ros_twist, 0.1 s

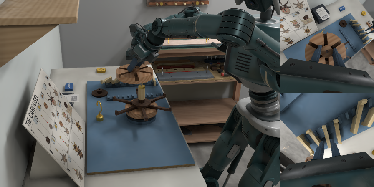R 381 -524 74, 1 1 -100, 93 -38 0, 22. L 498 -80 288, 36 -46 -81, -78 -63 1, 36. Base. Camera 759 1068 756, -22 -87 -44, -97 24 1

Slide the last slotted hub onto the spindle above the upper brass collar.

right_twist: {linear: {x: -0.001, y: -0.002, z: -0.003}, angular: {x: 0.00, y: 0.00, z: 0.00}}
right_gripper: {position: 0.022}
left_twist: {linear: {x: -0.048, y: -0.081, z: -0.004}, angular: {x: 0.00, y: 0.00, z: 0.00}}
left_gripper: {position: 0.000}
cmd_vel: {linear: {x: 0.000, y: 0.000}, angular: {z: 0.00}}
